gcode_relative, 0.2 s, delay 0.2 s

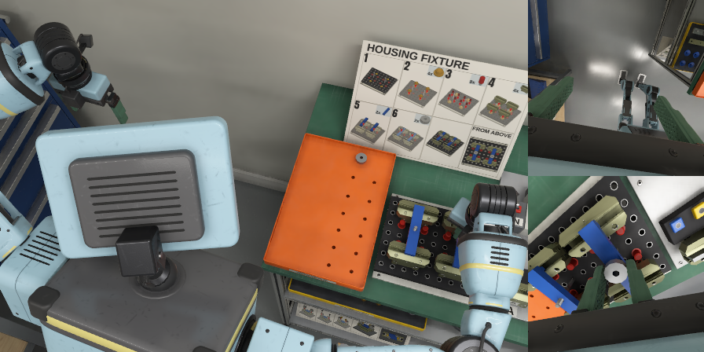R 483 -544 110, 0 0 -100, -34 -94 0, 28. L 414 293 361, 0 0 -100, 0 -100 0, 110. Base. Camera -37 -343 1294, 40 22 -89, 35 -93 -8

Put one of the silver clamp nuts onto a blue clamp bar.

T1 G91 G1 X-0.1 Y0.3 Z-0.5 A0.2 B0.1 C-5.5 S0.3
